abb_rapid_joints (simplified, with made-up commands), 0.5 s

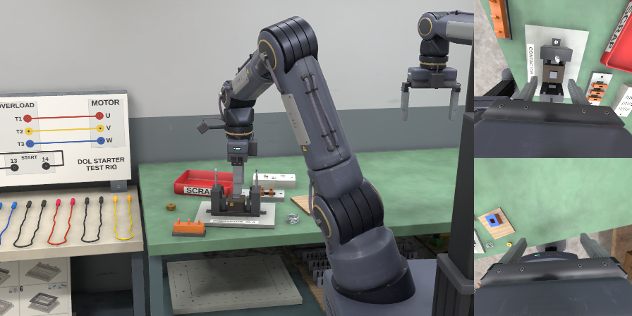R joints -40 25 -15 74 -12 91 27, 450 -76 238, 0 0 -100, 0 -100 0, 110. L joints 15 6 -10 103 -19 63 67, 362 408 86, 0 0 -100, 100 -10 0, 62. Torso joints 437. Base. Camera -1059 454 577, 96 -3 -29, -3 -100 0
T_ROB_R: MoveAbsJ [-40.4,25.4,-15.1,73.5,-11.5,90.9,26.9], v10, fine, tool0;
T_ROB_R: g_MoveTo 110.0;
T_ROB_L: MoveAbsJ [15.0,6.0,-9.9,103.4,-19.2,63.2,67.2], v10, fine, tool0;
T_ROB_L: g_MoveTo 61.9;
Set_torso [436.7];
Set_base [0.0,0.0,0.0];

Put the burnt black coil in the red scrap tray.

T_ROB_L: MoveAbsJ [15.6,7.6,-10.4,105.0,-19.3,59.7,67.2], v30, fine, tool0;
